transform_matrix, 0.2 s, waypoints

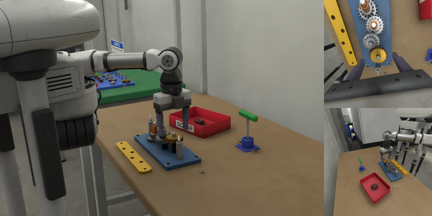R 602 61 918, 0 0 -100, 99 -14 0, 79. Base. Camera -105 -815 1340, 58 76 -30, 79 -62 -5
matrix: 0.144 0.990 0.000 0.602 0.990 -0.144 -0.002 0.061 -0.002 0.000 -1.000 0.918; gripper: 0.079
base: 0.000 0.000 0.000

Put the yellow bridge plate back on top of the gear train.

matrix: 0.130 0.992 0.001 0.588 0.992 -0.130 -0.001 0.074 -0.001 0.001 -1.000 0.936; gripper: 0.076
